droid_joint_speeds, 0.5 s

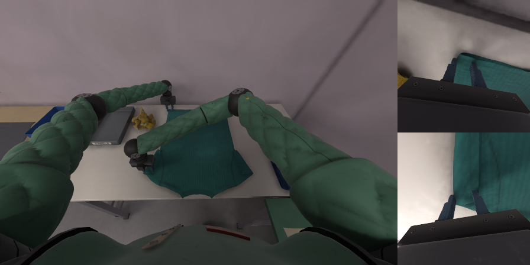R joints 78 -3 -111 102 72 -73 109, 475 288 21, 0 1 -100, 2 -100 -1, 40. L joints 75 26 -95 55 85 -73 31, 998 238 18, 0 1 -100, 1 -100 -1, 31. Torso joints 769. Base. Head 0 49. Camera 145 5 724, 65 0 -76, 0 -100 0

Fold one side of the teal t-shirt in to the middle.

[-0.02, 0.00, -0.01, -0.01, -0.01, 0.01, -0.01, 0.64, -0.02, -0.01, 0.00, -0.03, 0.00, 0.01, -0.01, 0.72, 0.000, 0.000, 0.000, 0.000, 0.00, 0.00]
